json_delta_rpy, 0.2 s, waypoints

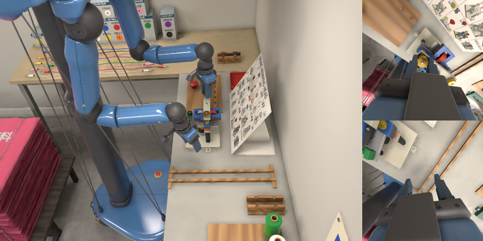R 353 -177 153, 19 18 -97, 68 -74 0, 60. L 413 91 199, -1 0 -100, 51 -86 -1, 27. Base. Camera 453 -1087 1175, -10 71 -69, 99 6 -9

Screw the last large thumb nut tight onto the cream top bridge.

{"right": {"position": {"x": 0.5, "y": 0.1, "z": -0.2}}, "left": {"position": {"x": 1.1, "y": 0.0, "z": -0.1}, "rotation": {"roll": -0.5, "pitch": -0.1, "yaw": -28.4}, "grip": 0.16}, "base": {"forward": 0.2, "left": 0.0, "turn_left": 0.0}}
